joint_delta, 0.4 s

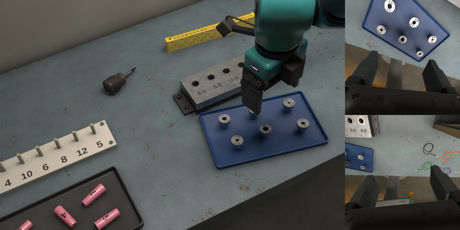R joints -10 31 92 -22 63 21, 644 -254 258, 0 0 -100, 0 -100 0, 94. L joints -26 42 102 -25 48 45, 602 29 146, -1 0 -100, 1 -100 0, 83. Camera 261 460 747, 53 -34 -78, -61 -79 -7

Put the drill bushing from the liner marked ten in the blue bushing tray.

L500499499500501499511
